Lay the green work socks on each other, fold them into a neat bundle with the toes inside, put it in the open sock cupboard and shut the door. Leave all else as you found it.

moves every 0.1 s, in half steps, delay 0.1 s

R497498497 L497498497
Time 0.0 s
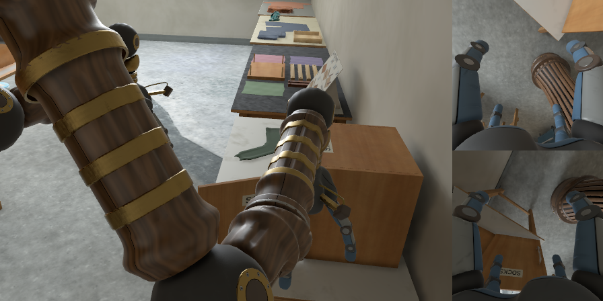C527 R537633409500600500405500530195t500390679i609500679m500609679r391500679e497570312 L440622489500600500596500470195t500610679i610500679m500390679r390500679e409559390

Li503500499r497500499
Li513500495r487500495
Li523500489r477500489
Li529500483r471500483
Li522500484r478500484
Li512500491r488500491
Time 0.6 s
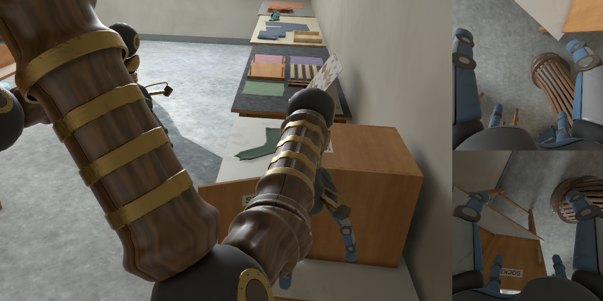C527 R537633408500600500405500530195t500390679i609500679m500609679r391500679e497570312 L440622489500600500595500470195t500610679i638500665m500390679r362500665e409559389

Li505500496r495500496
Li505500496r495500496
hold
Ri503500499r497500499
Ri513500494r487500494
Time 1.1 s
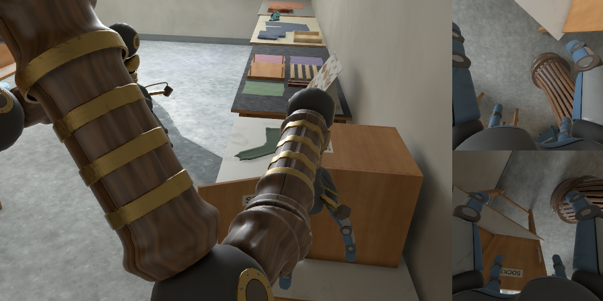C527 R537633408500600500405500530195t500390679i609500679m500609679r391500679e497570312 L440622489500600500595500470195t500610679i645500658m500390679r355500658e409559389

Ri523500489r477500489
Ri526500486r474500486
Ri521500486r479500486
Ri513500489r487500489
Ri505500496r495500496
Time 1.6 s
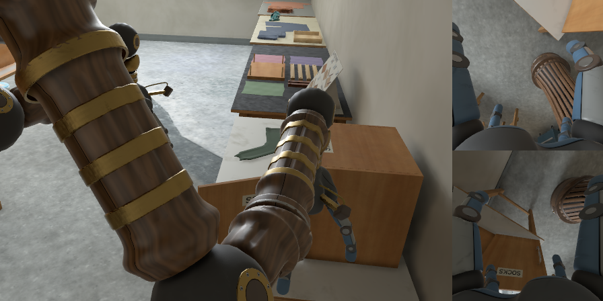C527 R537633408500600500405500530195t500390679i639500663m500609679r361500663e497570312 L440622489500600500595500470195t500610679i646500658m500390679r354500658e409559389

Ri507500494r493500494
Lt500499500m500501500
R492492500t500506500m500494500 L489496501t500494500m500506500
R485482502t500512500m500489500 L479492503t500488500m500512500
R473466506t500511500m500489500 L456486507t500489500m500511500
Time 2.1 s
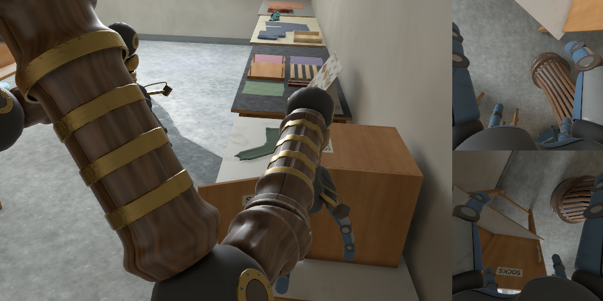C527 R536632409500600500405500530191t500394679i646500658m500605679r354500658e497570312 L439622489500600500595500470191t500605679i646500658m500395679r354500658e409560390

R461448508t500509500m500489500e527480497 L434478511t500491500m500511500
R448432513t500506500m500489500e559452488 L414472515t500494500m500511500
R441422515t500505500m500489500e582432490 L405466517t500495500m500511500e492508515
R437424516t500505500m500489500e570446503 L401466519500500500500t500495500m500511500e518484513
R433428521t500507500m500489500e548472521 L401468519t500493500m500511500e543456514
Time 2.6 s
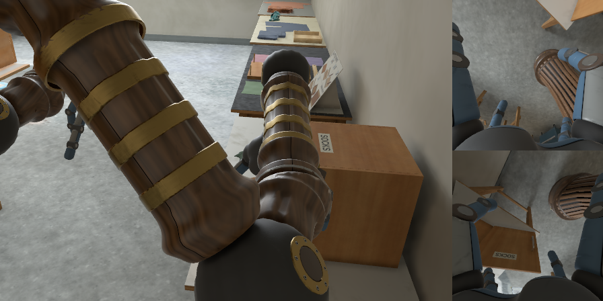C527 R523614413501600500405501530157t500409679i646500658m500585679r354500658e510559311 L416614494501600500595500470156t500591679i646500658m500415679r354500658e407561391

R428438533t500508500m500489500e549476538 L405468520t500492500m500511500e555440522
R420450542t500508500m500489500e550478552 L405468520t500492500m500511500e550438531
R414462549t500508500m500489500e552478568 L408470520t500492500m500512500e532456539
R409468551t500508500m500490500e539496580 L408472520t500492500m500510500e527462545
R407470554t500508500m500495500e538494590 L408472520t500492500m500505500e520466550
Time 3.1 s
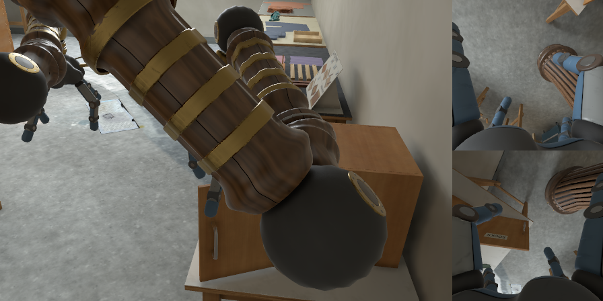C527 R502601425501600500405501530127t500422679i646500658m500569679r354500658e523555326 L391606500501600500595499470126t500578679i646500658m500432679r354500658e418548400

R407470554t500508500m500496500e534492597 L410470519t500492500m500503500e520460555
R415472550t500508500e517504598 L417472518t500491500e509472556
R423476544t500501499m500495499e507510592 L426476514t500498499m500506499e502482552
R440480535t500510499i497500503m500482497r503500503e517488574 L440480511t500491499i496500503m500518497r504500503e505478545
R460486521t500504500i499500500m500501500r500500499e521478551 L458486505t500499500i500500499m500501500r500500499e509472532
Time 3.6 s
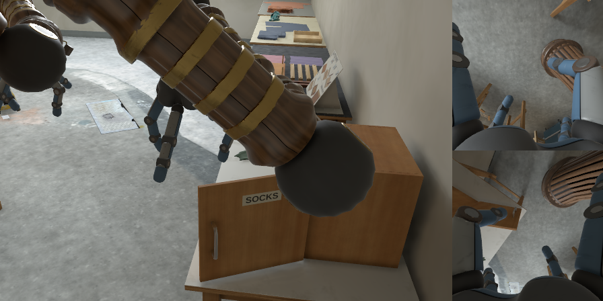C527 R482595437500600500405500530113t500430679i646500658m500563679r354500658e528555348 L371600505501600500595499470111t500568679i646500658m500438679r354500658e420542412

R479492508t500508499i499500501m500495499r501500501 L480492501t500498500i501500499m500494501r499500499e508480518
R492496500t500499500i502500498m500509501r498500498 L491496498
hold
hold
Ri503500497r497500497
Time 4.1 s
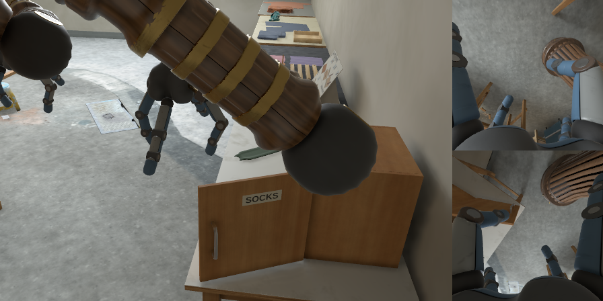C527 R478593439500600500405500530108t500436679i643500660m500563679r356500660e530552355 L368598505500600500595500470110t500565679i646500657m500436679r354500657e421538417

hold
Rr496500496
R494498498 L496500499
R494498498 L494498498
Rr496500496
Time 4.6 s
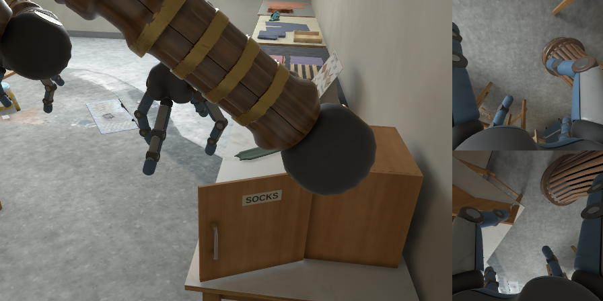C527 R478593440500600500405500530110t500435679i644500660m500565679r357500660e530553355 L367599505500600500595500470110t500565679i646500658m500435679r354500658e421539417

hold
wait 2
B501501499
B503504497
B506507495
R494498500 B509510493
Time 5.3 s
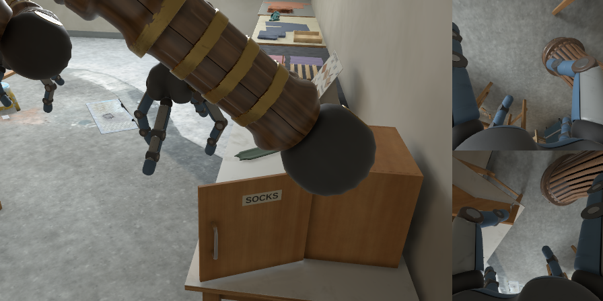C527 R478593440500600500405500530110t500435679i644500660m500565679r357500660e529553356 L368598506500600500595500470110t500565679i646500658m500435679r354500658e420539419

B511512492
B513514490
B515517488
B517519485
B519522483
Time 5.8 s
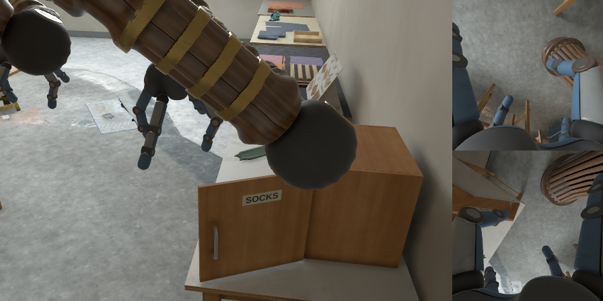C527 R476593445500600500406500533110t500435679i644500660m500565679r357500660e525553359 L368599515500600500594500467110t500565679i646500658m500435679r354500658e418539425

B522524482
B524526481
B526528479
B528531477
B530533475
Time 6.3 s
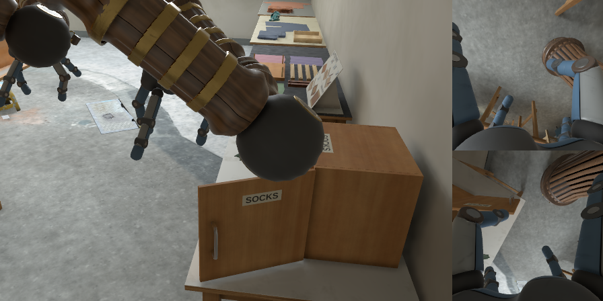C527 R473593453500600500408500540110t500435679i644500660m500565679r357500660e515553364 L370598531500600500592500460110t500565679i646500658m500435679r354500658e414539438

B532535474
B534537473
B535539471
B537540470
B539542469
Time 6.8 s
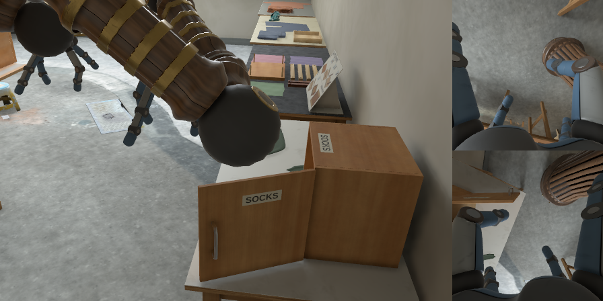C527 R469593468500600500414500550110t500435679i644500660m500565679r357500660e500553375 L376599556500600500586500450110t500565679i646500658m500435679r354500658e409539461

B541544467
B542545465
B543546465
B545548464
B546550463
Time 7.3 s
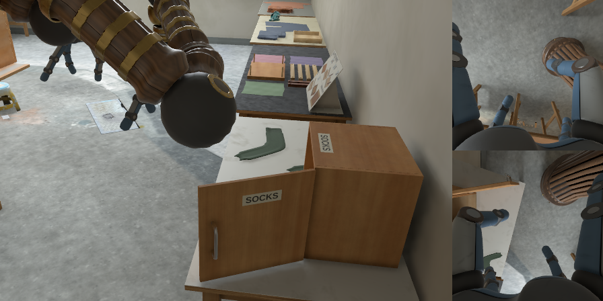C527 R467593483500600500420500560110t500435679i644500660m500565679r357500660e489553386 L385599582500600500580500440110t500565679i646500658m500435679r354500658e407539481

L497500500 B547550462
B548551462
B549552461
B550553460
B550554459
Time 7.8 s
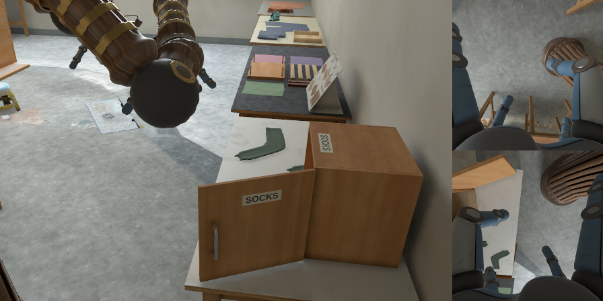C527 R468593503500600500429500571110t500435679i644500660m500565679r357500660e474553404 L400599613500600500571500429110t500565679i646500658m500435679r354500658e407539510

B551554459
B552554458
B552555458
B552556458
B552555458
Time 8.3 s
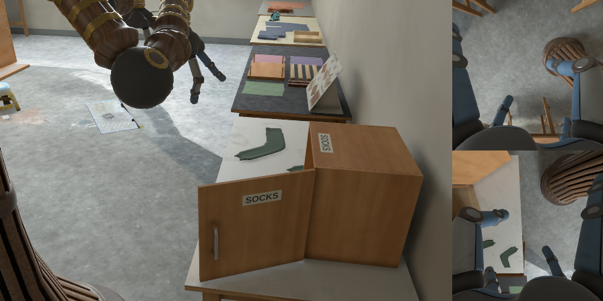C527 R471593523500600500442500581110t500435679i644500660m500565679r357500660e462553424 L422599642500600500558500419110t500565679i646500658m500435679r354500658e412539539

B552555458
B552555459
B552555459
B551555459
B551554459
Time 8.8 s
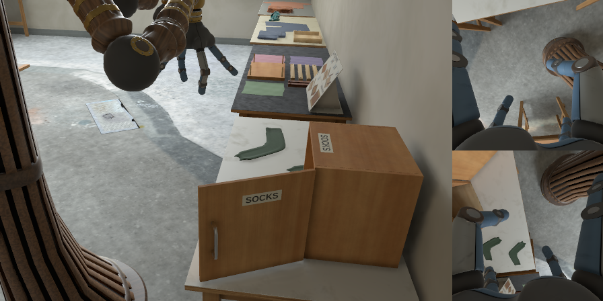C527 R478593544500600500455500589110t500435679i644500660m500565679r357500660e453553447 L449599669500600500545500411110t500565679i646500658m500435679r354500658e423539569

B550553459
B550553460
B549552460
B548551461
B547550462
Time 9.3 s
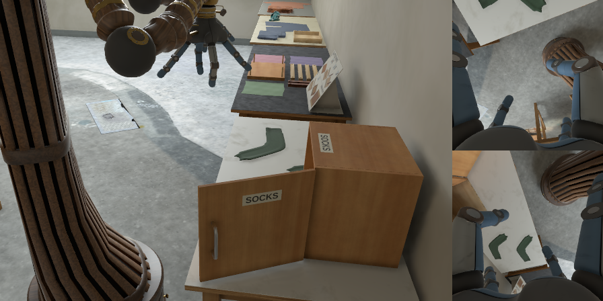C527 R488593563500600500471500596110t500435679i644500660m500565679r357500660e447553475 L481599692500600500529500404110t500565679i646500658m500435679r354500658e440539600

B546550463
B545548464
B543546465
B542545466
B540544467
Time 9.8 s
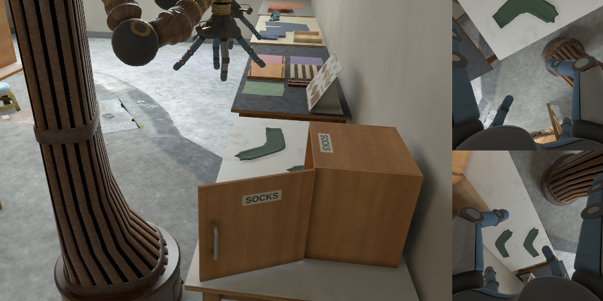C527 R498593577500600500483500599110t500435679i644500660m500565679r357500660e447553492 L507599705500600500517500401110t500565679i646500658m500435679r354500658e453539617

B539542468
B537540470
B536539471
B534537473
B532535474
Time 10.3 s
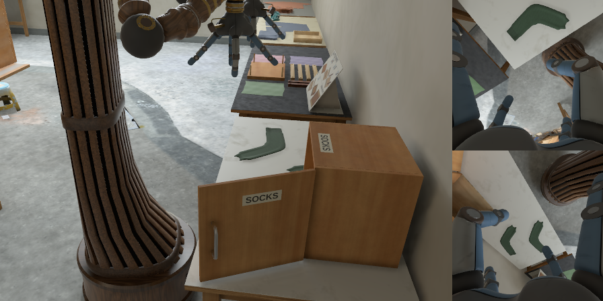C527 R510593589500600500496500600110t500435679i644500660m500565679r357500660e448553513 L536599715500600500504500400110t500565679i646500658m500435679r354500658e472539637

B529533476
B528531477
B526528479
B524526480
B521524482
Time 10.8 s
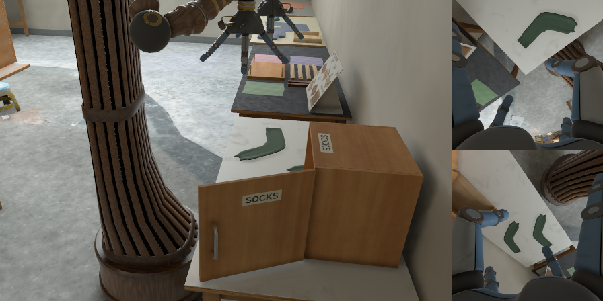C527 R519593597500600500504500600110t500435679i644500660m500565679r357500660e450553524 L554599720500600500496500400110t500565679i646500658m500435679r354500658e482539645

B519522484
B517519486
B515516487
B513514489
B511512492
